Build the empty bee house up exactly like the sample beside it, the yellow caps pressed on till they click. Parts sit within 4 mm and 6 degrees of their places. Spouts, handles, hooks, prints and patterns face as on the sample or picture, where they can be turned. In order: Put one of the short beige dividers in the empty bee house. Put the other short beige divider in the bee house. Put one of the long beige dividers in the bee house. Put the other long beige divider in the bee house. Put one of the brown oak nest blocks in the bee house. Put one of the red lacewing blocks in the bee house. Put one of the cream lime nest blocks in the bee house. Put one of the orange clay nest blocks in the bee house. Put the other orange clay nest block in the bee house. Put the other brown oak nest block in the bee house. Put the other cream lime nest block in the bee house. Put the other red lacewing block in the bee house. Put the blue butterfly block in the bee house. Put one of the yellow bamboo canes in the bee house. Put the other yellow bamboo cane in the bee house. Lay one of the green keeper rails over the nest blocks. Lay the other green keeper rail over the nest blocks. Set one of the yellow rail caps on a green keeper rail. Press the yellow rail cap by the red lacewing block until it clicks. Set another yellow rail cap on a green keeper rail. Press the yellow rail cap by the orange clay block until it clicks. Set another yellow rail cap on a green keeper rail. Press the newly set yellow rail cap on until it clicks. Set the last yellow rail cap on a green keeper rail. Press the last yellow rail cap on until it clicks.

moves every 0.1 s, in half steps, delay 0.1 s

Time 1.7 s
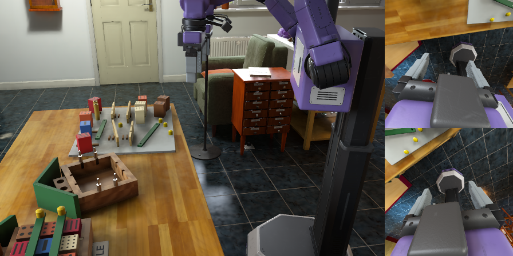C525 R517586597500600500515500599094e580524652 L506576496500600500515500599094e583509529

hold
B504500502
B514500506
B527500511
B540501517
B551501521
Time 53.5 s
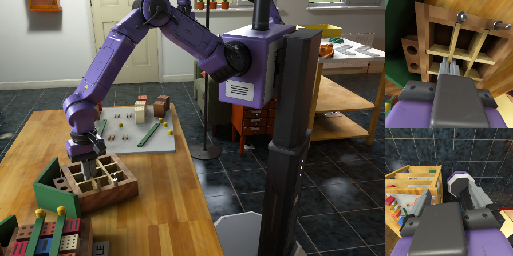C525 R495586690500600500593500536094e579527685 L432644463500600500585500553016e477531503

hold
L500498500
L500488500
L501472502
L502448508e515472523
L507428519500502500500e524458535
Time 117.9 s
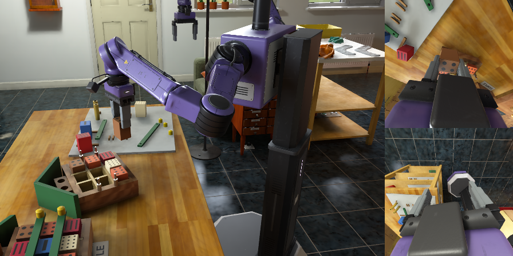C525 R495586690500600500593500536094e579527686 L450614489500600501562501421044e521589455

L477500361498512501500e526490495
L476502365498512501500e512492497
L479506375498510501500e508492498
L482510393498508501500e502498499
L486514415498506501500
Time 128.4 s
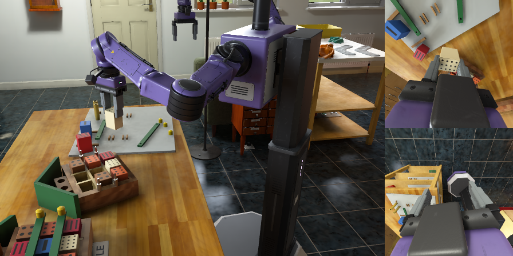C525 R495586690500600500593500536094e579527686 L440614507500600500579500439044e506582458

L487500354498530501500
L485500354498528499500
L485500354498528501500
L485500354498526501500e516510498
L486502358500522500500e514506498
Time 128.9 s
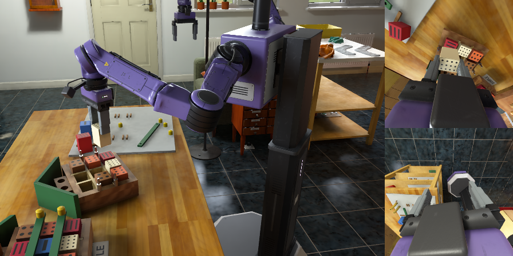C525 R495586690500600500593500536094e579527686 L437613477500600500565500424044e513588457

L488506364498520501500e504498499
L491510382498516501500
L493514404498512501500
L494518435
L497518461498504499500
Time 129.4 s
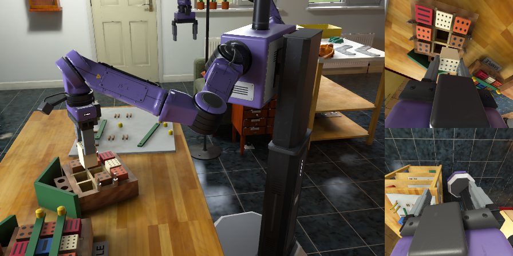C525 R495586690500600500593500536094e579527686 L435615452500600501555501416044e513589457

L499512482
L500506492
hold
hold
hold
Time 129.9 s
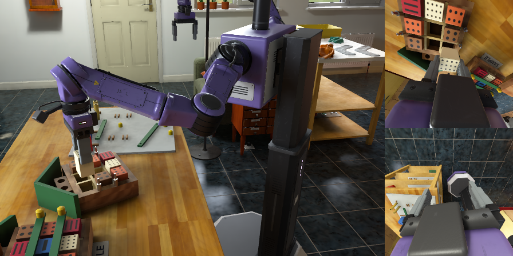C525 R495586690500600500593500536094e579527686 L434617448500600500554499416044e513589457

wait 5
L499510502500502500500
L499524504
L499542504
L499556502500502500500
L498556501
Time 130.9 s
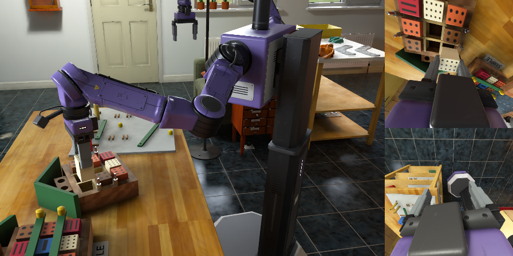C525 R495586690500600500593500536094e579527686 L434623448501600500553499415044e514592458

L498550501500502500500
L500544500
L501540502
L502538501e506522505
L500538500e504520505
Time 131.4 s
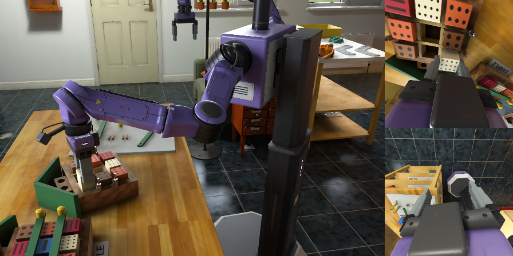C525 R495586690500600500593500536094e579527686 L434633449501600500552499415044e515596459

L500534500e504520505
L500528500
hold
hold
hold
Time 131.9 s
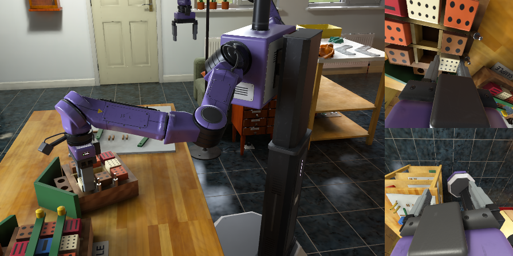C525 R495586690500600500593500536094e579527685 L434639449501600500552499415044e515599459

L500500500
hold
hold
L500500500500500500510
L500500500500500500507
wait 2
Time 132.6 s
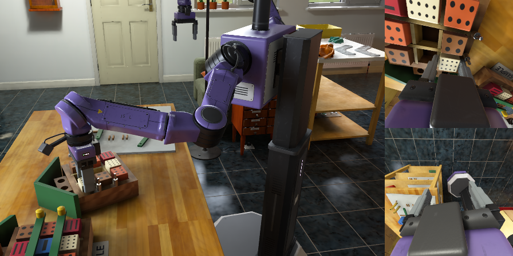C525 R495586690500600500593500536094e579527685 L434639448501600500552499415051e515599459

L500494500
L502484499
L500468506
L498450515
L488442537
L478444569500502500500
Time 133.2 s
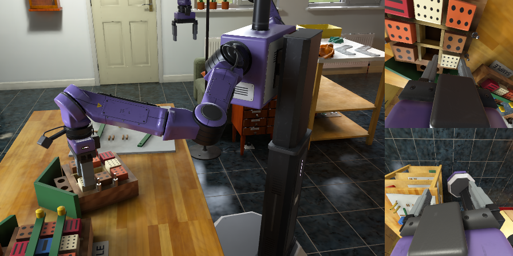C525 R495586690500600500593500536094e579527685 L433632451500600500552499415051e514595458

L470458598
L465472616500504500500
L463482623
L461490624
L461494626502504501500
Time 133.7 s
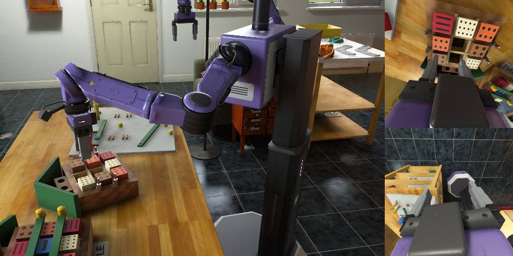C525 R495586690500600500593500536094e579527685 L426625474500600499550499414051e506587459

L461498626
L461500626502504501500
L461500626
L462502621500504500500
L464504614
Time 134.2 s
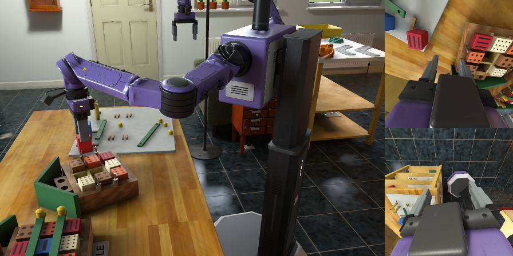C525 R495586690500600500593500536094e579527685 L417625500500600499548499412051e492578464

L469508601
L474512582502502501500
L480514560
L486516537
L492514517501500502500
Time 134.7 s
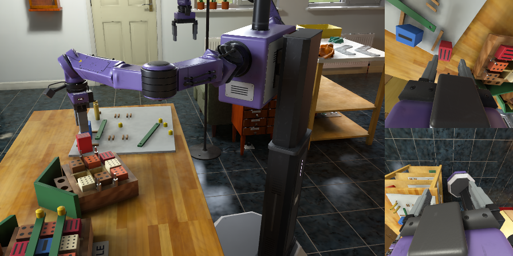C525 R495586690500600500593500536094e579527685 L412628517500600500547500412051e482570472

L496508507
hold
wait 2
L500506500
L498514501
L498530501
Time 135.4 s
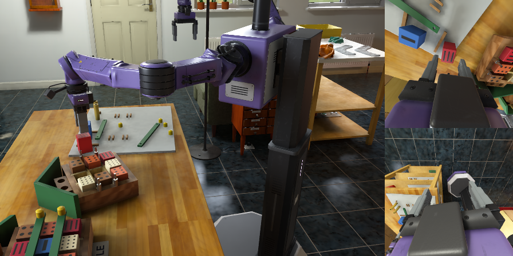C525 R495586690500600500593500536094e579527685 L411629518500600500547500412051e482570472

L499540502
L498544501
L498538501
L500530500
L500522500
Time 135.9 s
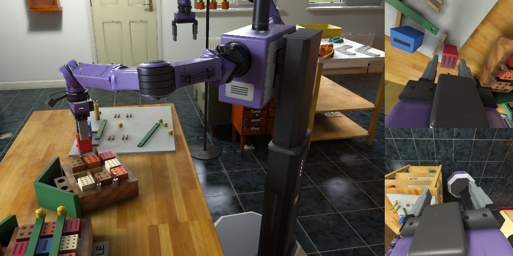C525 R495586690500600500593500536094e579527685 L411637518500600500547500412051e481571473

L500512500
hold
hold
L500500500500500500481
hold
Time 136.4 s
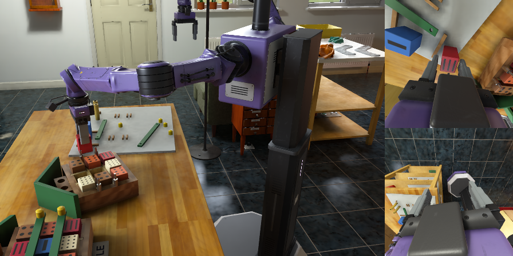C525 R495586690500600500593500536094e579527685 L411639518500600500547500412051e481571473

hold
hold
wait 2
L500488500
L502472499
L503446497500494500500
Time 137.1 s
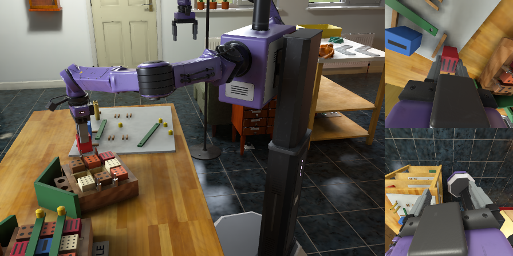C525 R495586690500600500593500536094e579527685 L411638518500600500547500412036e481571473

L504424491500484500500
L507414479500472500500
L510418468500462500500
L513432457500456500500
L514446448499452498500
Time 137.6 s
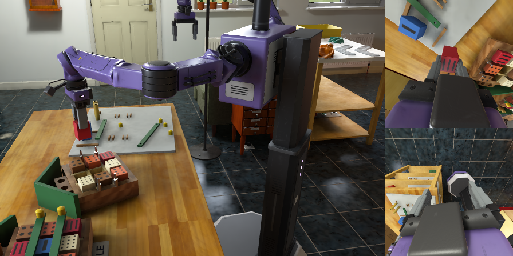C525 R495586690500600500593500536094e579527685 L412622514499600500564501423036e484571470

L515460444499452498500
L515468444499452498500
L515476444500452500500
L515482444500452500500
L514488442500452500500
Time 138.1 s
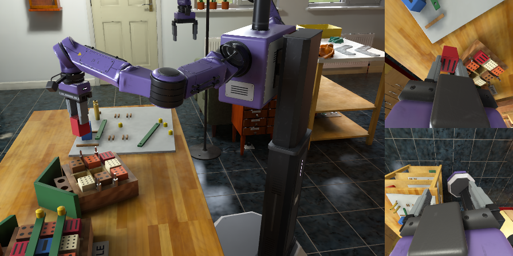C525 R495586690500600500593500536094e579527685 L416615502499600500587501450036e490576466

L516492441499452498500
L515494444499452498500
L515496444498452501500
L515498444498452501500
L517500443500452500500
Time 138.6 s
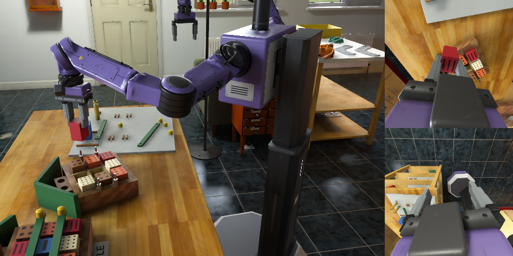C525 R495586690500600500593500536094e579527685 L419614489500600500599500484036e495581463

L517498443500452500500
L516500441500452500500
L518500439500452500500
L517500437500452500500
L518502432499452498500
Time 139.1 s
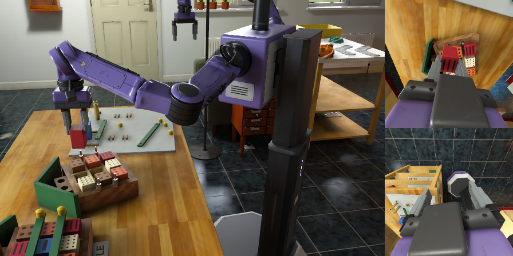C525 R495586690500600500593500536094e579527685 L422614477499600500598501519036e501584460

L519504428499452498500
L520508426500456500500
L519512430500462500500
L516516448498472501500
L509518466498482501500
